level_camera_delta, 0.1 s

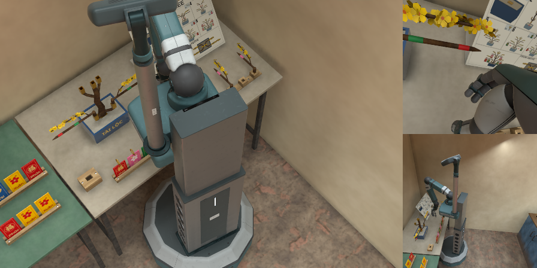R -178 1996 1281, -6 91 -41, -7 41 91, 45, tips 15 17 124, 21 77 125, 4 77 125. Base. Camera 2172, 0 88 48, 100 1 0

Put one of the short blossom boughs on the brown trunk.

R520498513489526499499t500500500i500500500m500500500 B500500500
